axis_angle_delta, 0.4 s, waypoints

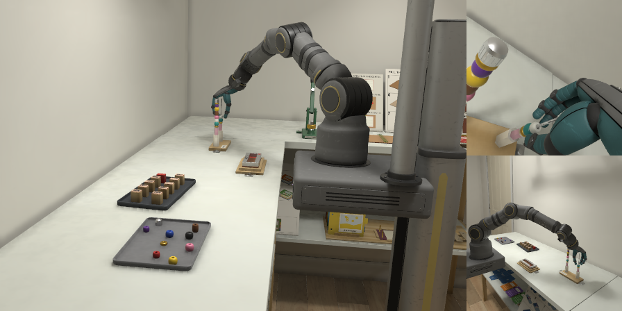R 442 -474 909, 0 0 -100, 91 -41 0, 19, tips 13 24 105, 20 56 106, 6 55 106. Base. Camera 181 1262 1174, 12 -97 -23, -99 -13 3

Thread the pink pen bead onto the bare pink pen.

position: 0.1 0.2 6.1; rotation: 0.73 0.13 0.67 0.3; gripper: 1.9; thumb: 0.0 0.0 0.0; index: 0.0 0.0 0.0; middle: 0.0 0.0 0.0
base: 0.0 0.0 0.0
